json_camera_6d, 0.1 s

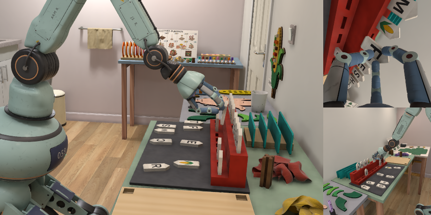R 180 -2 1139, 78 62 5, 61 -75 -27, 22, tips 0 -15 144, 20 8 147, -19 7 146. Base. Camera 1204, 2 -96 -27
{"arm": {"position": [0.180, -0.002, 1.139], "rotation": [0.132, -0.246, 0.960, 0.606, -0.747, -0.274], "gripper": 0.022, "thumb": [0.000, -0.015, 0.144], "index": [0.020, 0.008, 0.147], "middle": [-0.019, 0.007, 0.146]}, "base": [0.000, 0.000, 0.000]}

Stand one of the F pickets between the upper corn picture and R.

{"arm": {"position": [0.200, -0.003, 1.137], "rotation": [0.126, -0.256, 0.958, 0.482, -0.828, -0.285], "gripper": 0.007, "thumb": [0.000, -0.015, 0.145], "index": [0.010, 0.006, 0.143], "middle": [-0.009, 0.006, 0.143]}, "base": [0.000, 0.000, 0.000]}
